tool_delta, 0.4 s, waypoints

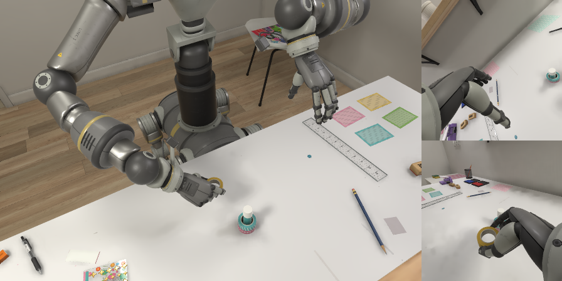R -27 623 451, 40 76 51, 78 1 -63, 28, tips 13 10 105, 13 63 106, 5 37 55, -9 35 49, -18 34 44. L 186 428 517, 0 100 0, -47 0 88, 81, tips 13 10 103, 18 -89 104, 3 -90 105, -11 -90 102, -24 -88 86. Camera 711, -4 71 70, 100 6 0

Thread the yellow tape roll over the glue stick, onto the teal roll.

R508582485497499503485t500506500i501494499m500500500r500500501l500500501 L500500500
